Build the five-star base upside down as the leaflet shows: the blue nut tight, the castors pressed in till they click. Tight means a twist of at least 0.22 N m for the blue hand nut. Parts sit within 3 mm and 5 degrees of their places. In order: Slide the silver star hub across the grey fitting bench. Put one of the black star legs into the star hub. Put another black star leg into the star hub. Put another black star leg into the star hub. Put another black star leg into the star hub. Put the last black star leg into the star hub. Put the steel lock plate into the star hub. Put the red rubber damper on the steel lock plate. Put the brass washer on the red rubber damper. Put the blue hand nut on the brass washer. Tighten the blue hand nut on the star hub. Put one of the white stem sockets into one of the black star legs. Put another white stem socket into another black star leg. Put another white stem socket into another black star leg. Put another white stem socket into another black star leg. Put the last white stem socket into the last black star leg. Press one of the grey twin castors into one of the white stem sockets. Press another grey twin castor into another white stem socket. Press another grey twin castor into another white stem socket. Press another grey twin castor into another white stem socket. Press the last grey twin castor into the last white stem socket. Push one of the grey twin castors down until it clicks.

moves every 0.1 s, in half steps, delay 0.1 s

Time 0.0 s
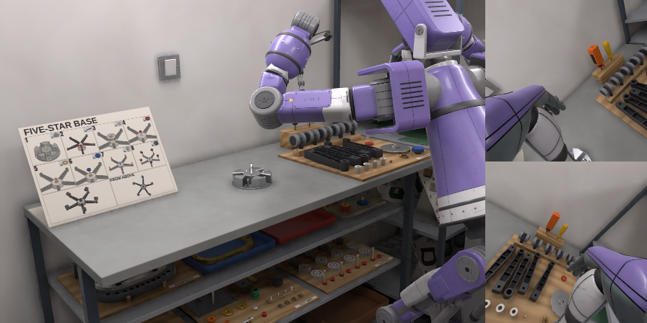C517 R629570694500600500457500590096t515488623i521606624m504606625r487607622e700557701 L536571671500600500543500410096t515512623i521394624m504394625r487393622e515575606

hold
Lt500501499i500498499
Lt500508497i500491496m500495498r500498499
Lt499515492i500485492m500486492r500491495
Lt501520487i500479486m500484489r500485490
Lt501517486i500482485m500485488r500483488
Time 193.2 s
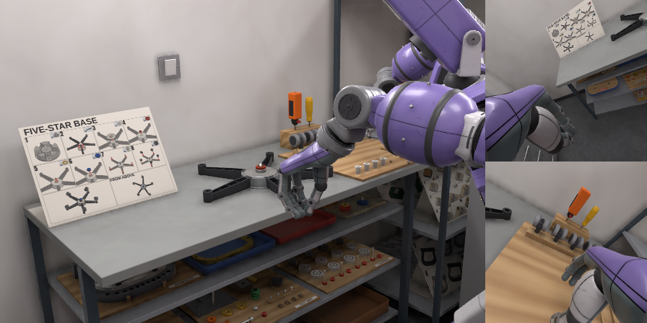C517 R604620706499600500462500592053t515513624i524581625m506581626r490540566e659530642 L526594470500600500587500451000t514459623i522450625m504450625r487449622e602555407

R606500541501518498500
R604498542501518498500
R604500542501520498500
R604500542500520500500
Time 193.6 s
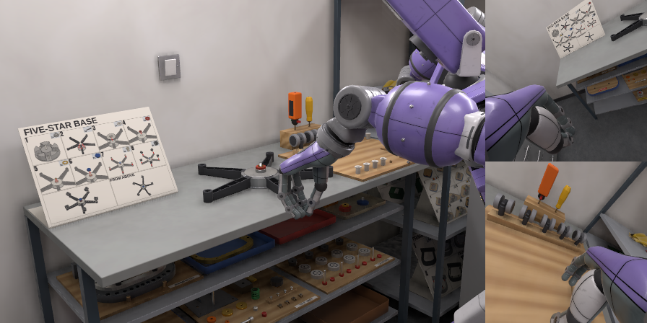C517 R626619715499600500475500597053t515513624i524581625m506581626r490540566e664529639 L526594470500600500587500451000t514459623i522450625m504450625r487449622e602555407

R604500542500518500500
R605504540501518498500
R597516537501518498500
R584528533501516498500
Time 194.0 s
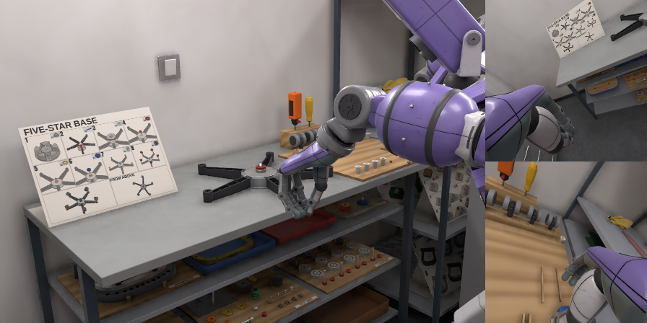C517 R648620723500600500488500599053t515513624i524581625m506581626r490540566e672534638 L526594470500600500587500451000t514459623i522450625m504450625r487449622e602555407

R557542524500510500500
R535550515500506500500
R515544506
R506532502
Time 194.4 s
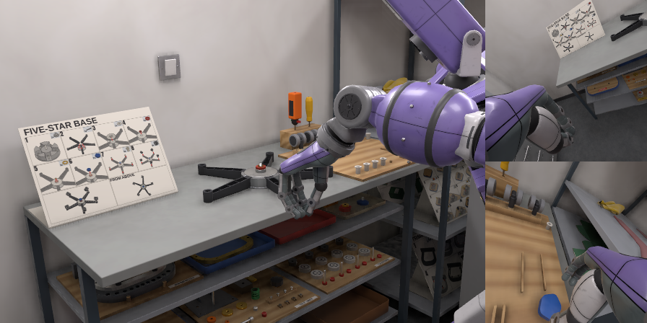C517 R658629728499600500495500600053t515513624i524581625m506581626r490540566e675543640 L526594470500600500587500451000t514459623i522450625m504450625r487449622e602555407

R500516500
R500506500501500498500
hold
hold
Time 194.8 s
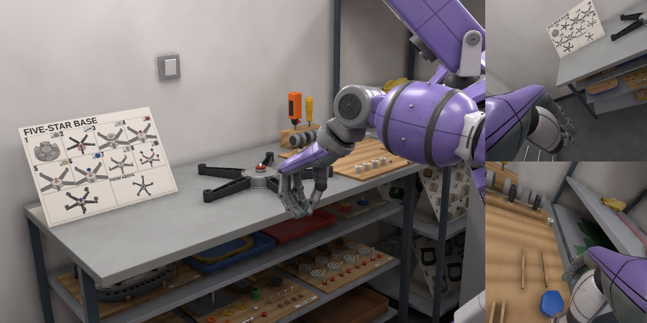C517 R659632728500600500495500600053t515513624i524581625m506581626r490540566e674545641 L526594470500600500587500451000t514459623i522450625m504450625r487449622e602556407

R498514499
R497530501
R497540501
R497538501
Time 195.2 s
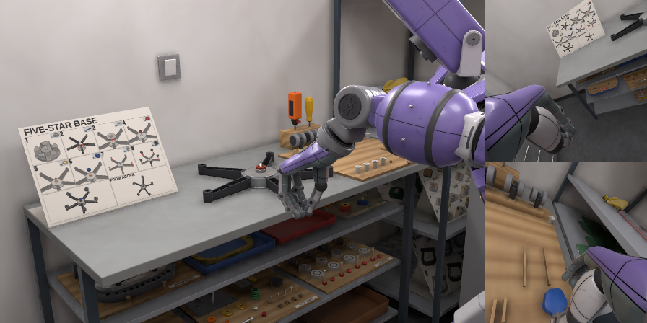C517 R658636728500600500495500600053t515513624i524581625m506581626r490540566e673546642 L526594470500600500587500451000t514459623i522450625m504450625r487449622e602556407

R500532500
R500524500
R500514500
hold
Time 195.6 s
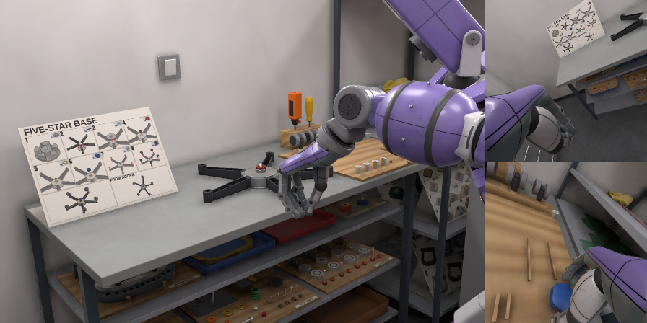C517 R658642728500600500495500600053t515513624i524581625m506581626r490540566e671550645 L526594470500600500587500451000t514459623i522450625m504450625r487449622e602556407

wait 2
Rt500505500i500495500m500495500
hold
Rt500505500i500495500m500495500
Rt500504500i500495500m500495500
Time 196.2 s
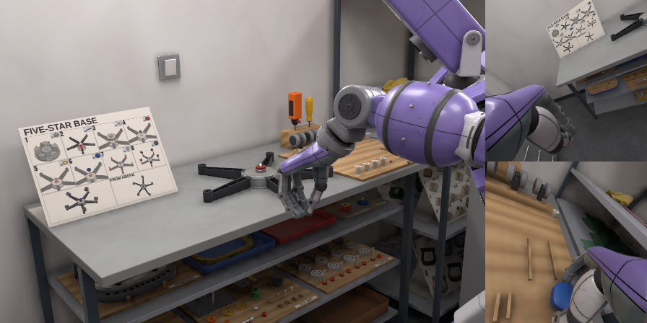C517 R658642728500600500495500600046t515516624i524578625m506577626r490540566e671550645 L526594470500600500587500451000t514459623i522450625m504450625r487449622e602556407

Rt500504500i500495500m500494500
Rt500504500i500495500m500494500
Rt500499500i500495500m500500499
Rt500501500i500499500m500498499
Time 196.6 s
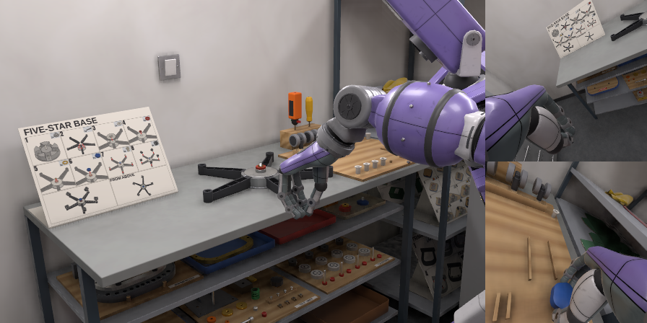C517 R658642728500600500495500600039t515519625i524572625m506572626r490540566e671550645 L526594470500600500587500451000t514459623i522450625m504450625r487449622e602556407

Rt500510498i499497499m500495498r500500499
Rt501519496i499494498m500491498r500500497
Rt501517497m500492498
Ri499493499r500500497
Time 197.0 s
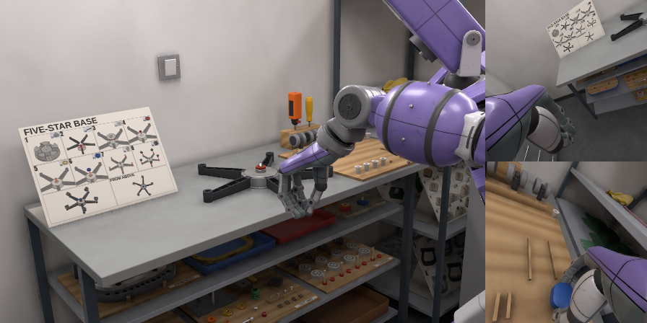C517 R658642728500600500495500600036t515520624i524571625m506571625r490540565e671550645 L526594470500600500587500451000t514459623i522450625m504450625r487449622e602556407

R500492500m500492498r500500497
R500478500
R497460497r500500497
R491444492500498500500
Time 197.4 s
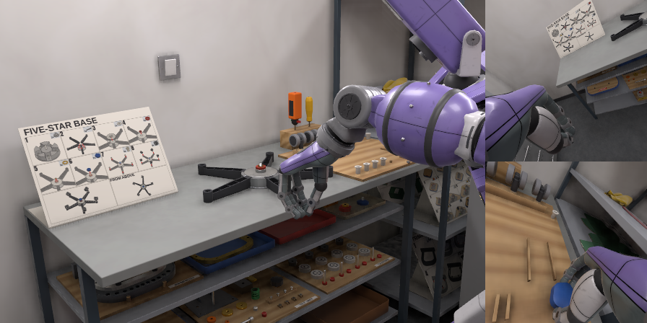C517 R658640728500600500495500600036t515520624i523571625m506571625r490540561e671549644 L526594470500600500587500451000t514459623i522450625m504450625r487449622e602556407

R476436481500492500500r500501497
R455430468500484500500
R434442455500480500500t501516497i499492498m500491497r500501498
R421458445500476500500t501518496i499491498m500490497r500501498e498450475
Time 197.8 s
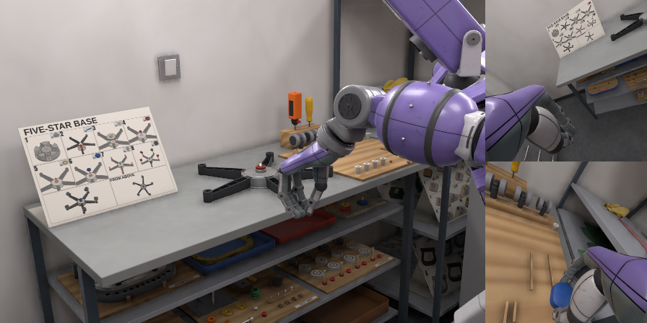C517 R652626723500600501487499599036t515520624i523571625m506571625r490541558e672536638 L526594470500600500587500451000t514459623i522450625m504450625r487449622e602556407

R411476438499474502500t502520495i499490497m500489496e491458481
R410488436497472501500t502522495r500501499e479460487
R406496434497470501500i499490498e466460494
R408502435500472500500e480476496
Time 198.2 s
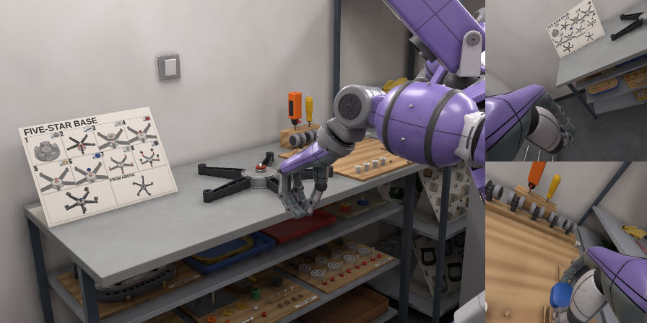C517 R636621712500600501471500596035t515520624i524571625m506571625r490542556e670528636 L526594470500600500587500451000t514459623i522450625m504450625r487449622e602556407

R407502432499472502500e506498496
R408500435499472502500e516512498
R410500436500472500500
R410502436500472500500
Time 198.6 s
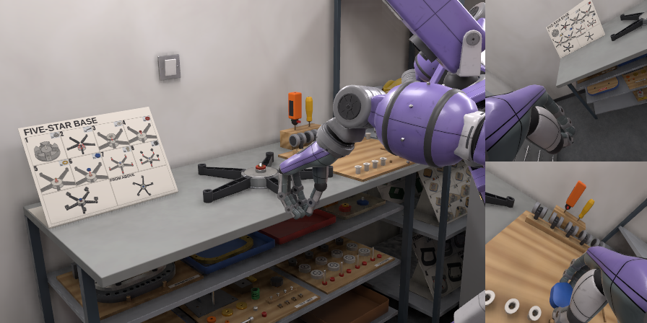C517 R617621698500600501453499588035t515520624i524571625m506571625r490543556e669526635 L526594470500600500587500451000t514459623i522450625m504450625r487449622e602556407

R408502435497472501500
R410502436497472501500
R410500436500470500500
R412500436500472500500
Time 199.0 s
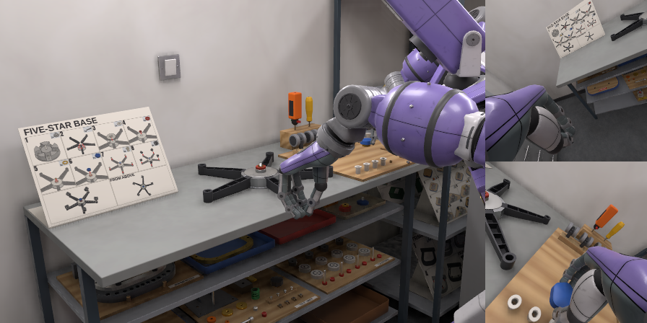C517 R598622685500600500436500577035t515520624i524571625m506571625r490543556e667529638 L526594470500600500587500451000t514459623i522450625m504450625r487449622e602556407

R412500436500472500500
R417500441499474502500e477536529
R426500449499476502500
R440500457499482502500
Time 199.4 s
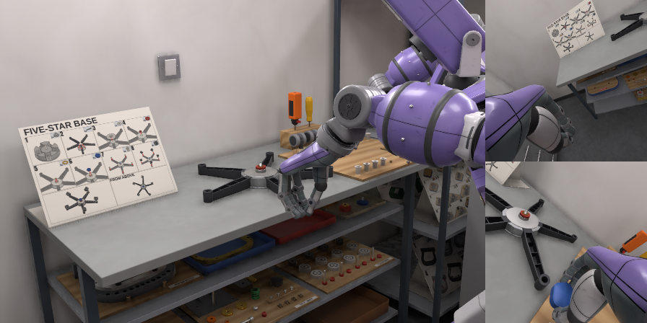C517 R580621672500600501422500562035t515520624i524571625m506571625r490543556e662535643 L526594470500600500587500451000t514459623i522450625m504450625r487449622e602556407

R453500467500486500500
R468500478500490500500
R481500488500494500500
R492500494499496502500
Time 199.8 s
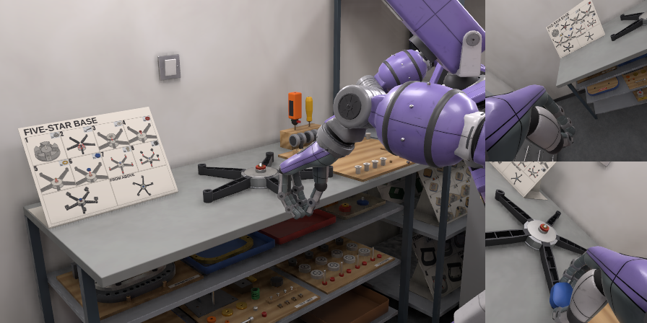C517 R570622665500600500416500554035t515520624i524571625m506571625r490543556e658541647 L526594470500600500587500451000t514459623i522450625m504450625r487449622e602556407

R499500497
hold
hold
B504498503
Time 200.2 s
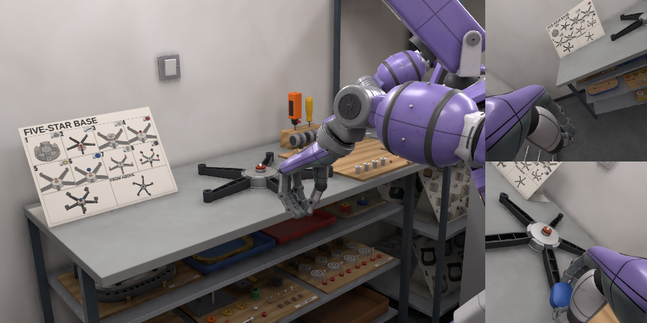C517 R569621664499600500415499552035t515520624i524571625m506571625r490543556e658541647 L526594470500600500587500451000t514459623i522450625m504450625r487449622e602556407

B514494511
B528488523
B541482534
B551478542
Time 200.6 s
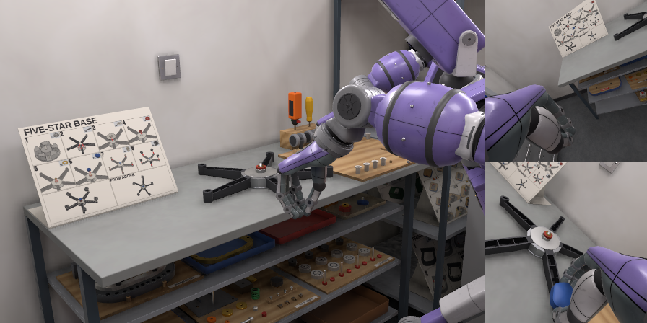C517 R561621665499600500413499550035t515520624i524571625m506571625r490543556e650541651 L524594469499600500589501454000t514459623i522450625m504450625r487449622e601556410

B553478544
B553478544
B545481537
B533486528
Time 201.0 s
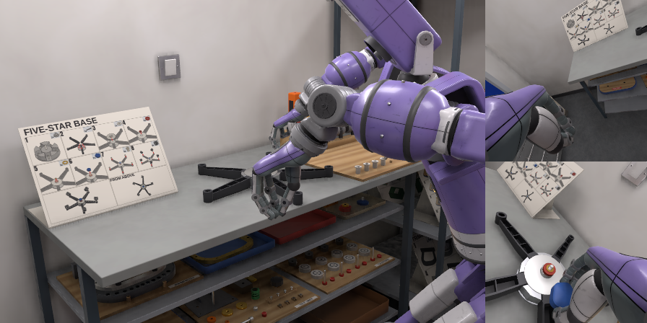C517 R524622668499600500408500538035t515520624i524571625m506571625r490543556e615541666 L512594470500600500594500465000t514459623i522450625m504450625r487449622e597556420

B519492516
R506494496
hold
hold
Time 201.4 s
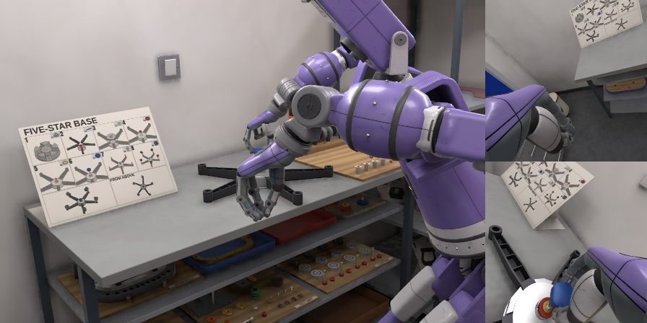C517 R508622668500600500406500533035t515520624i524571625m506571625r490543556e599541671 L507595470500600500595500470000t514459623i522450625m504450625r487449622e594556424

hold
hold
hold
hold
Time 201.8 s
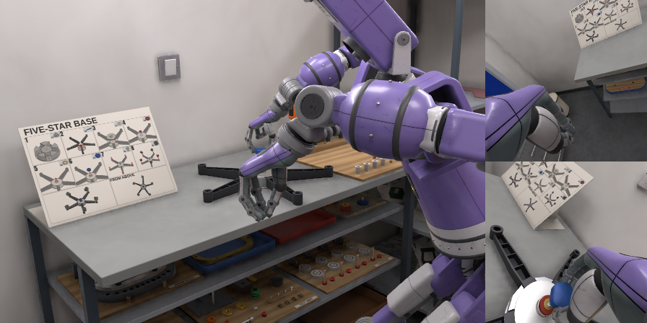C517 R509622668499600500406500533035t515520624i524571625m506571625r490543556e600541671 L508594470500600500595500470000t514459623i522450625m504450625r487449622e595556424

hold
R500504500
R498508499
R499512497
R499510497
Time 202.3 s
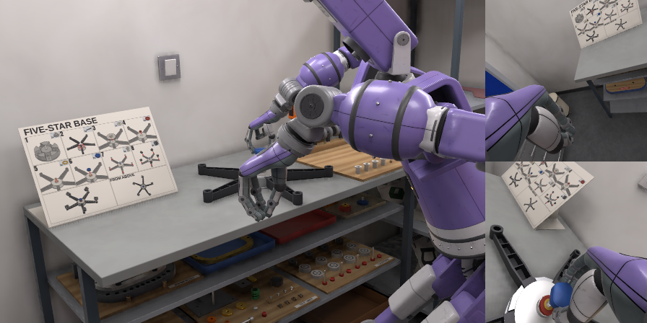C517 R509622668499600500406499533035t515520624i524571625m506571625r490543556e600542671 L508594470500600500595500470000t514459623i522450625m504450625r487449622e595556424

R499510497
R498510499
R498512499
R499512497
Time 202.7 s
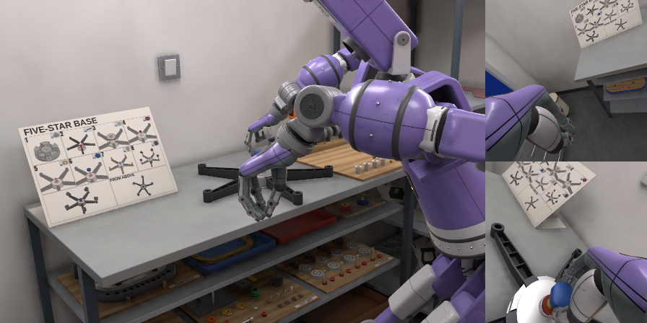C517 R509625668499600500406499533035t515520624i524571625m506571625r490543556e599544672 L508594470500600500595500470000t514459623i522450625m504450625r487449622e595556424

R501510498
R500508500
R500508500
R500510500
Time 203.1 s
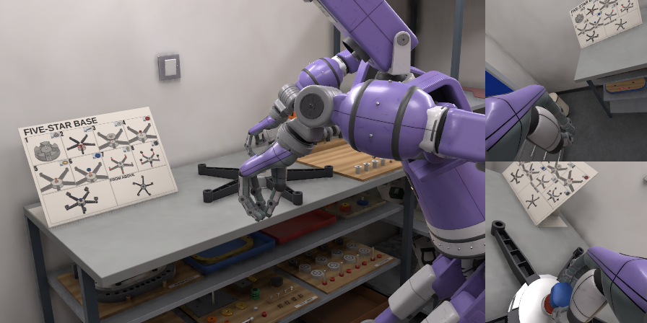C517 R508627667499600500406499533035t515520624i524571625m506571625r490543556e598545672 L508594470500600500595500470000t514459623i522450625m504450625r487449622e595556424

R500510500
R500510500
hold
R500502500
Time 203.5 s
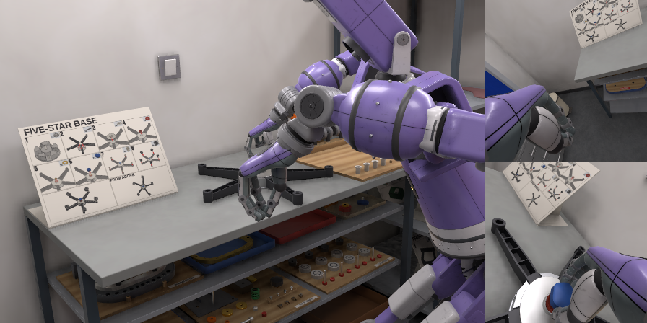C517 R508629667499600500406499533035t515521624i524571625m506571625r490543556e598547673 L508594470500600500595500470000t514459623i522450625m504450625r487449622e595556424

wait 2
R500504500t502530491i498485496m499485495
R500510500t504539485i498481494m499481492
R500514500i498480494m499480492
R500516500t505540485i498479494
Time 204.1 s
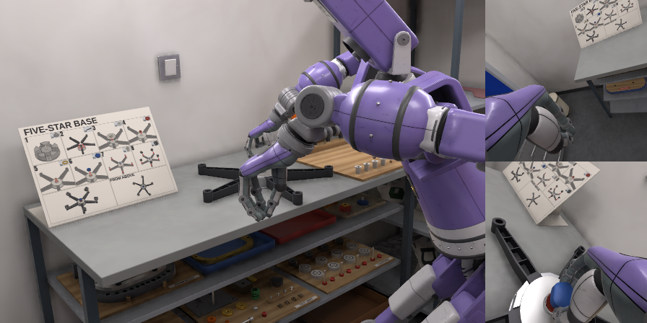C517 R508629667499600500406499533034t515521624i524570625m505570624r490543556e598547673 L508594470500600500595500470000t514459623i522450625m504450625r487449622e595556424

R500516500498512499500m500480493
R500518500498538499500
R500520500498566499500
R500520500498590499500
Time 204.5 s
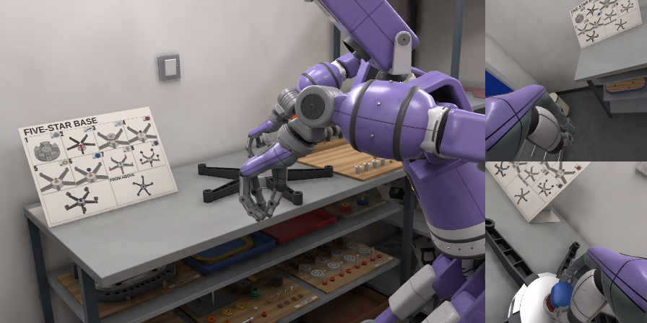C517 R508629667499600500413499549033t514521624i525569625m506570625r490543556e598549673 L508594469500600500595500470000t514459623i522450625m504450625r487449622e595556424

R500518500498602499500
R500518500499606497500t505541484
R500520500499606497500
R500520500497608497500
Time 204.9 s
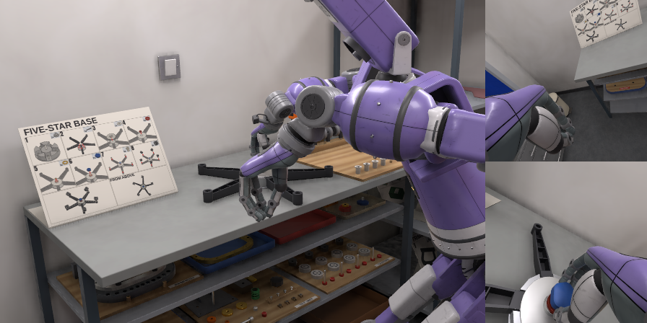C517 R508629668498600500466500594033t513521624i525569625m506569625r490543556e589571676 L508594469500600500595500470000t514459623i522450625m504450625r487449622e595556424

R512534498492612494500
R519552486484612491500
R517558470484608487500
R506528476495606485500t506539484i495477493m500481493
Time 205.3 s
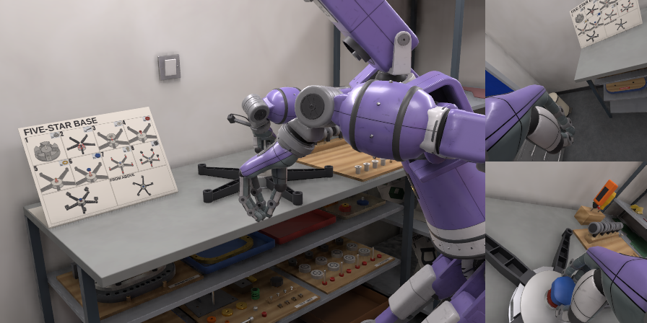C517 R510634666498600494541506591017t512530622i526567624m506558621r490543556e572584671 L508595469500600500595500470000t514459623i522450625m504450625r487449622e595556424

R497480503507608488500
R490466519510612496500
R488470523507618503500
R496484509501614503500
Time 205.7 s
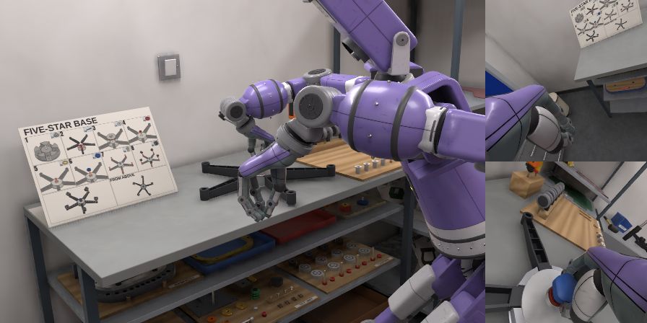C517 R508631667499600500592501539017t509531622i527567625m507559622r490543556e557570668 L507595470500600500595500470000t514459623i522450625m504450625r487449622e595556424

R501490498498608499500
R501492498499606497500
R503498499499606497500
R504502502498608499500
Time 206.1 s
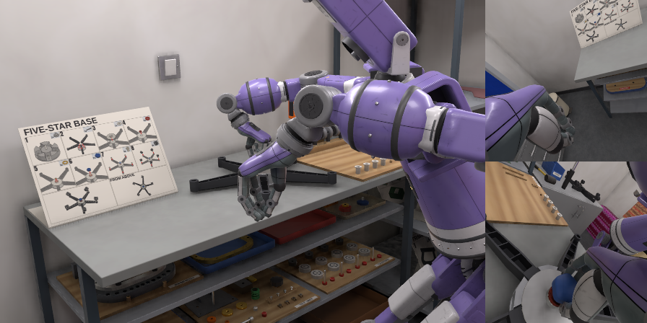C517 R508632667499600500593501463017t509531622i527567625m507558622r490543556e554571666 L507594470500600500595500470000t514459623i522450625m504450625r487449622e595556424

R504502502498606499500
R504502502496608498500
R504506502496606498500
R504512500496608498500
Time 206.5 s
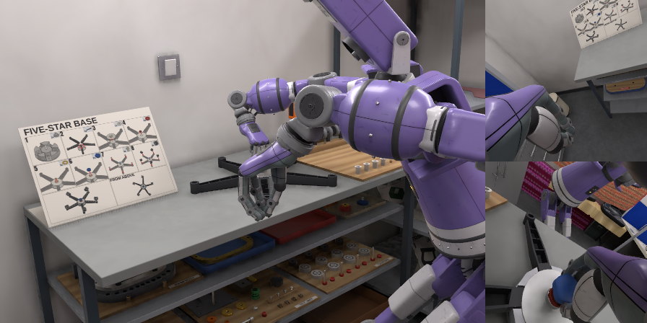C517 R508634668499600500542501409016t507531622i527566625m507558621r490543556e561573669 L508594470500600500595500470000t514459623i522450625m504450625r487449622e595556424

R503516499498608499500
R503518497498610499500t513534485i495483494m499491497
R503518497500606500500
R502518496500608500500t513533486i495483495m499491498
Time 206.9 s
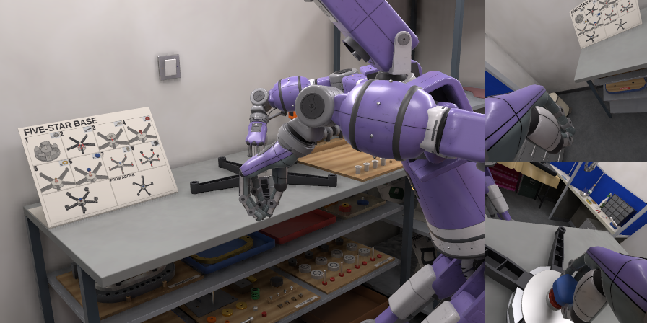C517 R508634668499600500467500405014t505531621i526563624m506557620r490543556e579572675 L508594470500600500595500470000t514459623i522450625m504450625r487449622e595556424

R502518496500608500500
R502518494500602500500
R501518494500590500500
R499518493499570502500
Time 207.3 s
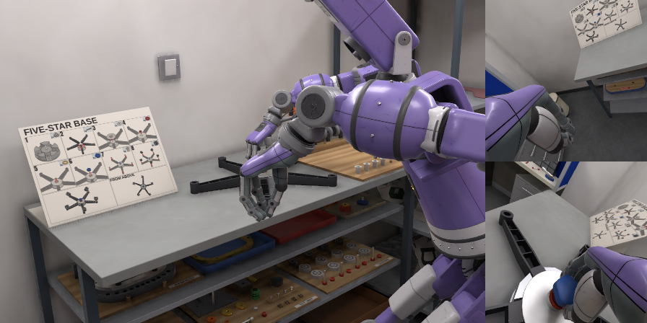C517 R509634668499600500412499453014t504530621i527562624m505556620r490543556e598567676 L508594470500600500595500470000t514459623i522450625m504450625r487449622e595556424

R499518493500540500500
hold
R498518495501502498500
hold
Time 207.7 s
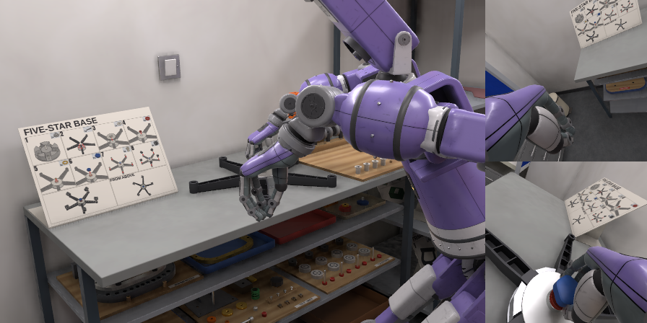C517 R508634668498600499403498476014t503530621i527562624m505556620r490543556e602565675 L508594470500600500595500470000t514459623i522450625m504450625r487449622e595556424

hold
R500522496t511525492i496489496m500494498
R500518496t503507499i499497500m500498500
R500514496t500499500i500501500m500500501
R500510496i500502500m500501501
R501500494502500496500t501499500i500503500m500503501
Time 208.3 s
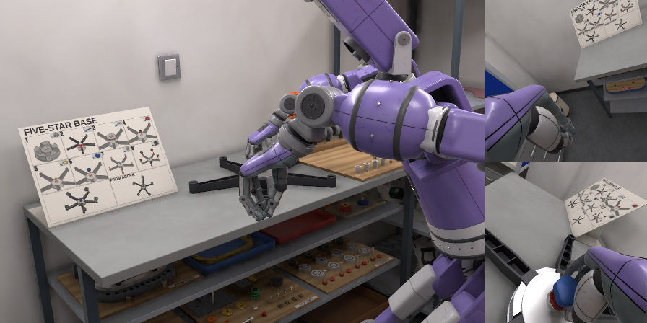C517 R508634668498600499403498476015t502528621i527562624m505555619r490543556e602565675 L508594470500600500595500470000t514459623i522450625m504450625r487449622e595556424

R502490494t501499500i500504501m500505502
R501480492502498496500t504495501i500507501m500510503r500499502
R501472492503494499500t509487502i499514501m501521504r500499505
R497474492502474501500t509486502i497518500m502527503r500499505
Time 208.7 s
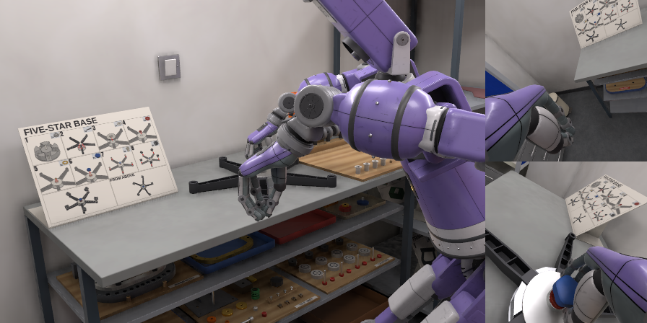C517 R509634668502600499403501476023t503526622i528568625m505560622r490542556e602565675 L508594470500600500595500470000t514459623i522450625m504450625r487449622e595556424

R500482496502448501500t507491502i496516500m502524501r500499506
R503500499500422500500t504496501i496506500m501510501r500499505
R500504500498406499500i499498500m500497500r500499504
R498502499498400499500t502500500i500495500m500493500
